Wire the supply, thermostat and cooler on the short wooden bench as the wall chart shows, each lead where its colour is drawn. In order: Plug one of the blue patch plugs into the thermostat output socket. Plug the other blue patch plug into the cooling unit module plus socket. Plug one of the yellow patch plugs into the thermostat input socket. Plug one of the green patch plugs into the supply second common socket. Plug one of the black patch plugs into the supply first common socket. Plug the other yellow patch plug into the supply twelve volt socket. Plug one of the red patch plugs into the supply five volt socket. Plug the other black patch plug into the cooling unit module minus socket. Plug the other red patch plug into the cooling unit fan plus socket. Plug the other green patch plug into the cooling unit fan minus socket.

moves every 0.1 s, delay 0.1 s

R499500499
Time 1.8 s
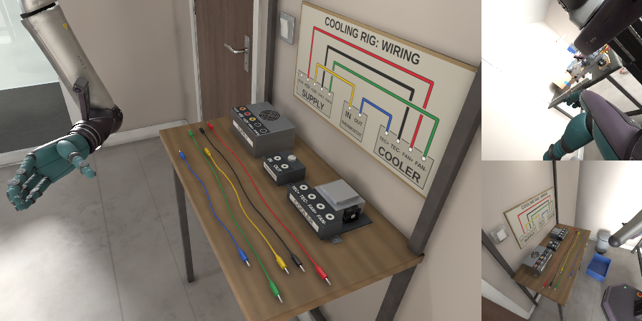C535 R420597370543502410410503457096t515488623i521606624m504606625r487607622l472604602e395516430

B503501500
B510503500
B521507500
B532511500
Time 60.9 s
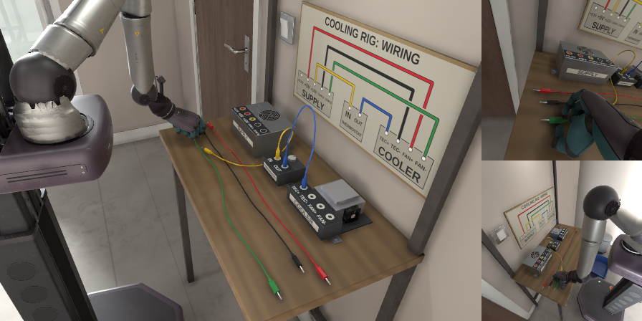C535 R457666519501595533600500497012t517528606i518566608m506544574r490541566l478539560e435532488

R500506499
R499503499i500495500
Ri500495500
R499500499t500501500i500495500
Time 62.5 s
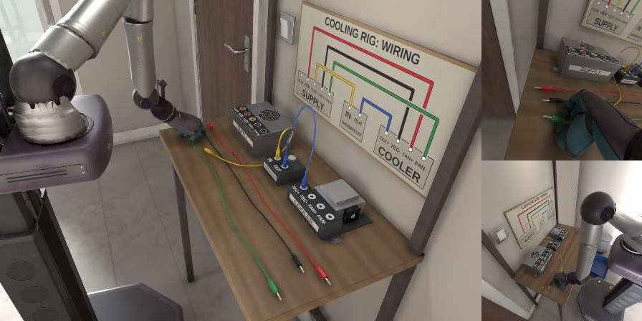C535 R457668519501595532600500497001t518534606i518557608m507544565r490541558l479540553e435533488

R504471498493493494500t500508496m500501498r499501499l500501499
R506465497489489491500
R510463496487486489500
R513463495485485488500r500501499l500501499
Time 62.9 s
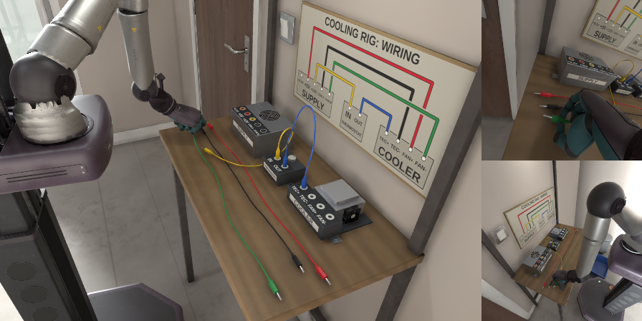C535 R459658519505597524600493506002t518534606i518557608m507545563r490542557l478541551e429523485

R517466493485485488500
R521469492485485487500
R525474490485485487500t501509495i502491495
R528479488484485487500t501511494i502490494
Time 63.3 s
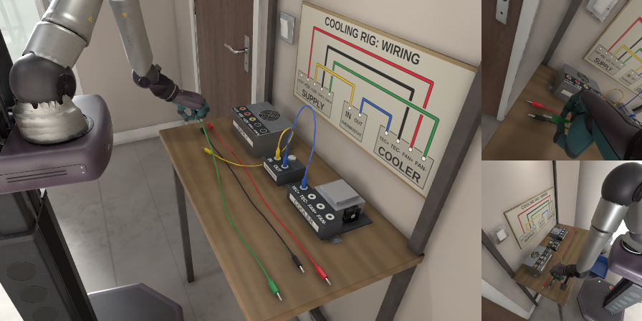C535 R464649517514598510596484523002t518534606i518557608m507545563r490543556l478542551e425517481

R530483487484485488500t501513493i502488493
R532486486485485488500t501514492i503487492
R533487486485485488500t501516491i501485491
R533488486485485487500t502518490i499485490
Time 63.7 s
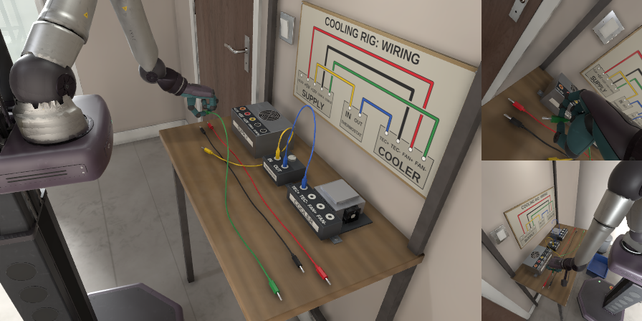C535 R475642512527596496587477543001t517534606i523556607m507545563r490543556l478542551e423514479

R532488486485485487500t503518490
R532489486485485487500
R532489485485485487500
R533489485485485488500
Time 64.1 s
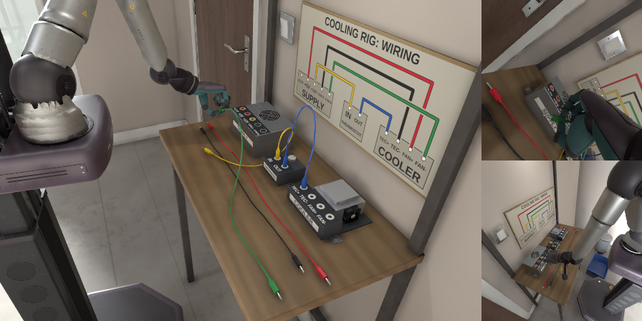C535 R486638507543589485574475562001t517535606i519556608m507545563r490543556l478542551e424514478

R533489485485485488500
R532489485485485488500
R532490484485484487500
R533490484485484487500
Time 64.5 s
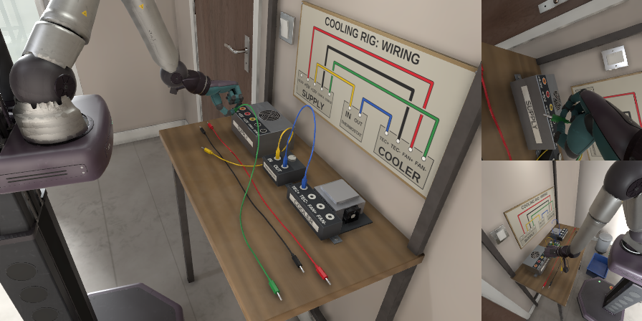C535 R500634501559577478556479580001t517535606i519556608m507545563r490543556l478542551e428515478

R533491484485484487500
R533492484486485488500
R532495485486485488500
R530499485485485488500
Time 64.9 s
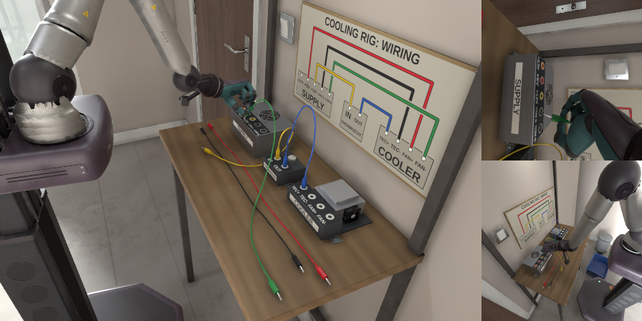C535 R510631497572565478540487591001t518535606i519556608m507545563r490543556l478542551e432516477

R525504488487486489500
R518508491489489491500
R510509494494493494500t503513493i502488493m500500499r500501499
R505507497497497497500t502509495i501492496
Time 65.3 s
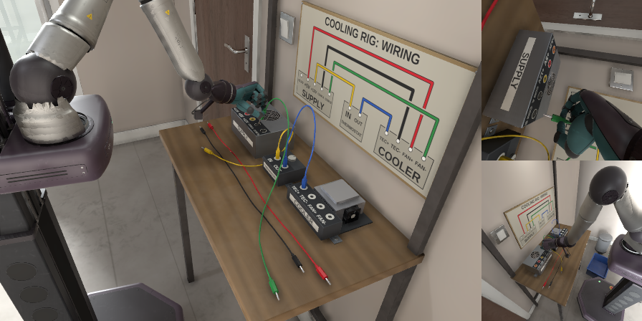C535 R520631493583552481524498597001t518535606i519556608m507545563r490543556l478542551e437521479

R501505498t501508496i501493497
R500503499
R499502498500500500500
R499501499
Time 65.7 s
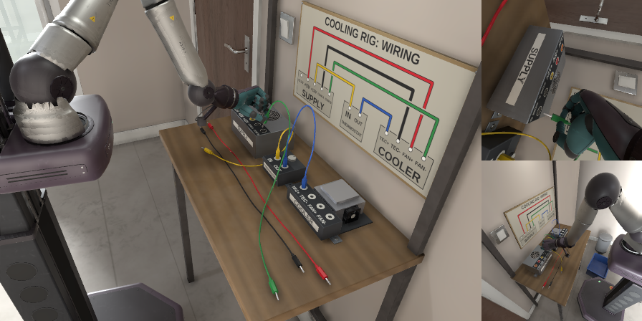C535 R521634492585550481521500598001t519534606i518556608m507545562r490543555l478542550e439524480

hold
hold
hold
R500502499
R501504500
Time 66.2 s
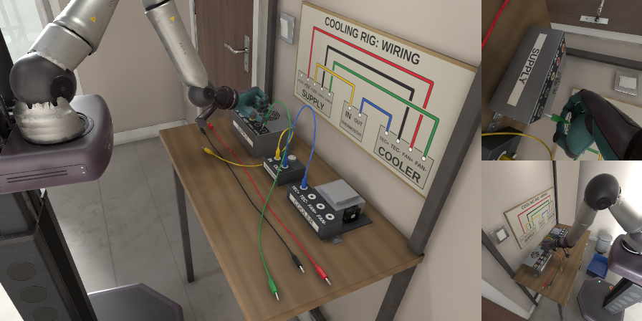C535 R521634493585550481521500598001t519534606i518556608m507545562r490543555l478542550e439524480

R501506500
R500505500
R499505499
R499504498
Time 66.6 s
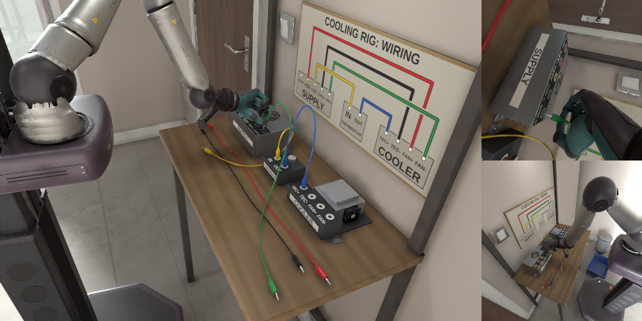C535 R522636493585550481521500598001t519534606i518556608m507545562r490543555l478542550e440526481

R499503498
Rt501509495i502491495m500500501
Rt501511494i502490494
Rt501513494i502488493
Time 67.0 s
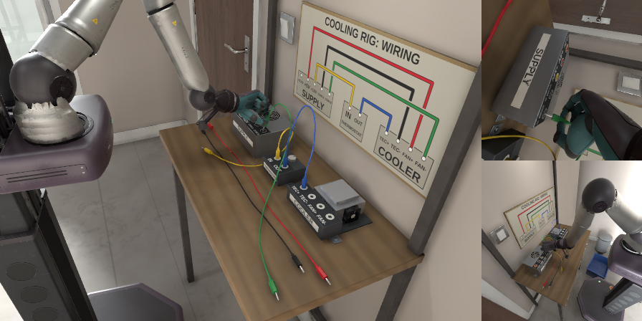C535 R522637493585550482521500598001t518535606i518556608m507545563r490543555l478542550e440527482

Rt502514493i503487492
R499502498t502515491i501485490
Rt503516490i499485490
Rt504516491
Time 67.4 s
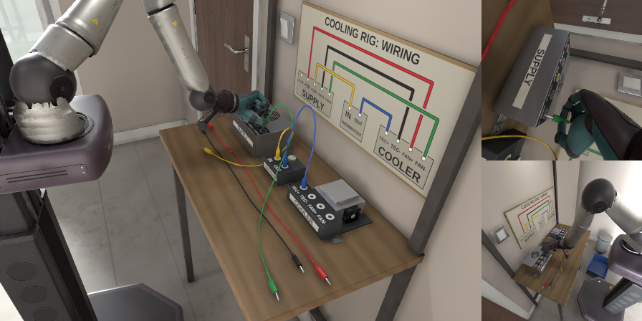C535 R521637493585550481521500598000t516535606i519556608m507545563r490543555l478542550e440527482

Rt504517491
Rt504515492i503486491
R498500499t504517491i503484490
R495501498
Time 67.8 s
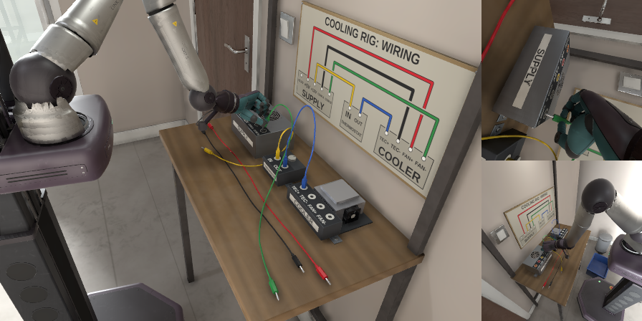C535 R522637493585550481521500598000t516535606i519556608m507545563r490543555l478542550e441527482

R492503498
R491505498
R492508497
R494512497
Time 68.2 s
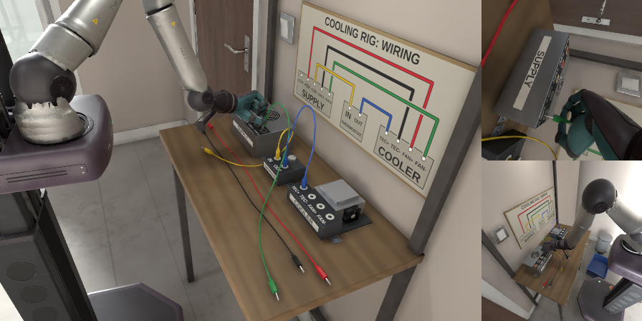C535 R520637493585549482521499598000t515536606i519556608m507545563r490543555l478542550e440527482

R495514496
R496516495
R496517494
R496517494
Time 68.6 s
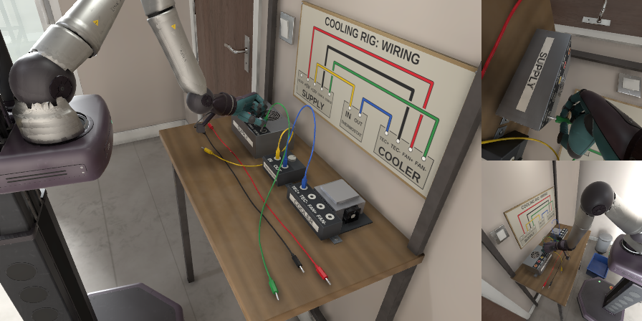C535 R520640493585549482521499598000t512537605i519556608m507545563r490543555l478542550e441530483

R496515495
R494512497
R495508499
R497505500
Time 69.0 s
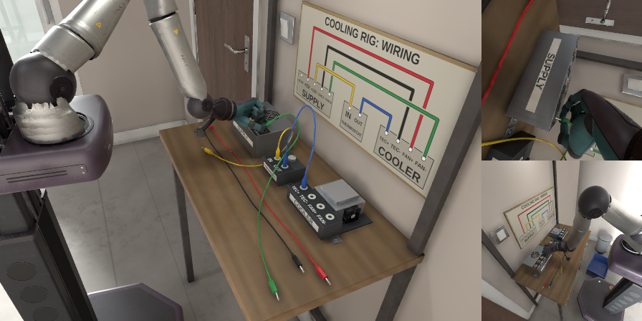C535 R519643492585550481521500598000t511537605i519556609m507545563r490543555l478542550e442532484

R499502501
R499499500
R499497500
hold
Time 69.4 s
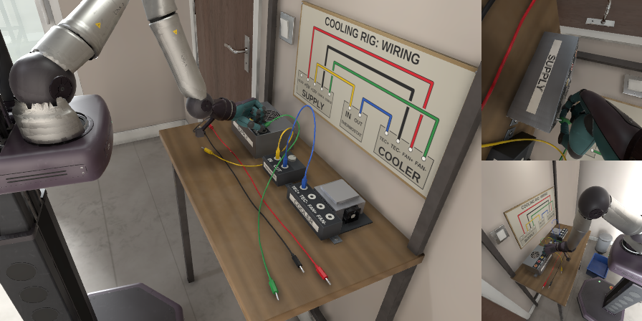C535 R519643492584550481521500598000t511537605i520556608m507545563r490543555l478542550e441532484

hold
R499500499
hold
hold
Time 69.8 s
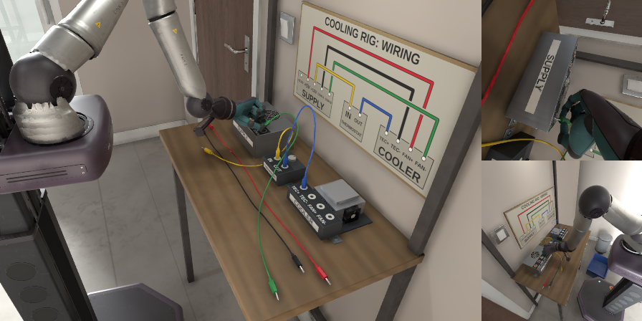C535 R519642492585550481521500598000t512537605i520556608m507545563r490543555l478542550e441531484

hold
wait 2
Rt505509496i501490494
R499500499t500501500i500499500
Rt500498500i500502500
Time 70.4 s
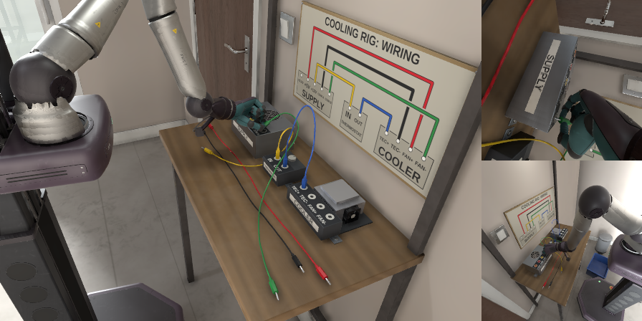C535 R519642492585550481521500598000t512536605i519556608m507545563r490543555l478542550e441531484

Rt500496500i500504500
Rt501493501i499509499m500499502r500499502l500499501
Rt504492502i499508499m500499506r500499504l500499503
Rt505497500i499505499r500498507l501498506
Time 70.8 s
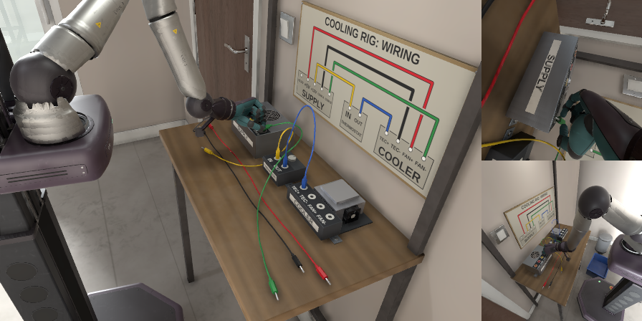C535 R519643492585550481521500598006t511531606i519561608m507545563r490543556l478542551e441532484

Rt504500500i499501500m500500506r500499504l501499504
Rt503502500m500500505
Ri500499500m500500504r500500502l500500502
R500497499m500500503
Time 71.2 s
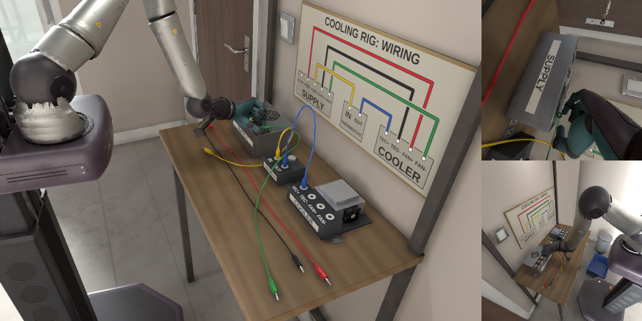C535 R519643493585550481521500598011t517529606i517566608m507544572r490541562l478540556e441532484

R500495499r500500502
R501492499t500504500i500495500r500499503l501499502
R501491498
R501492498t500504500i500495500
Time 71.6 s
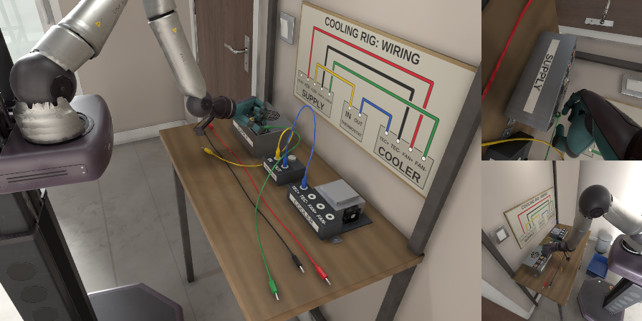C535 R519641493585550481521500598009t517530607i518564608m507544574r490541564l478540558e441531484

R501494498i500495500
Rt500502500i500495500
Rt500502500i501495500
Rt500503500i501495500
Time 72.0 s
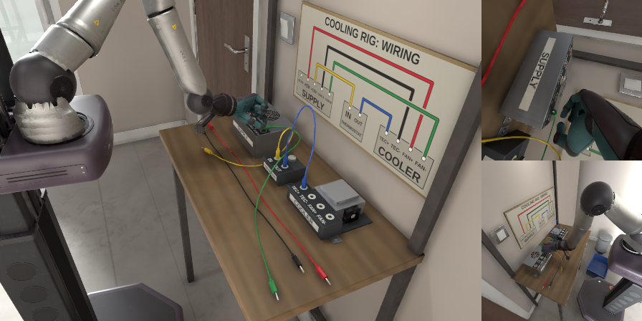C535 R520639492585550482521500598001t517534607i518557608m507544574r490540566l479539559e441529483

Ri500495500
Rt500503500i500497500
Rt500503499
Rt500504499i500499499
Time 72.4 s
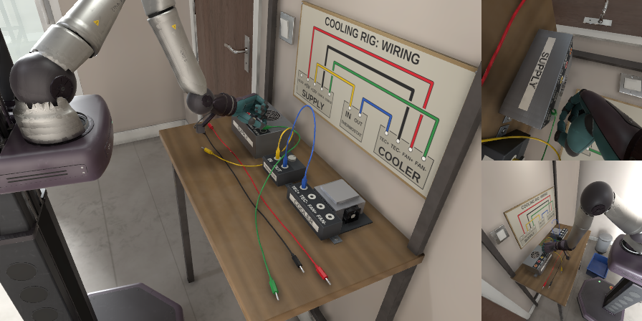C535 R520639492585550481521500598000t517538607i519552608m507544574r490540566l479539559e441529483

Rt500505499
Rt500501499i500498498
R499500499t501501499i501497498m500500498r500500498l500500499
R498501499m500500497r500500497l500500498
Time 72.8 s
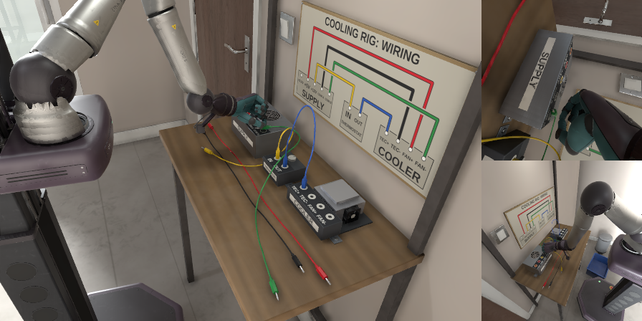C535 R520639492585550481521500598000t517540606i519552608m507544574r490540566l479539559e441529483

R497503499m500500497r500500497l500500497
R497505499m500500497r500500497
R497507498m500500497r500501498l500501498
R498507498
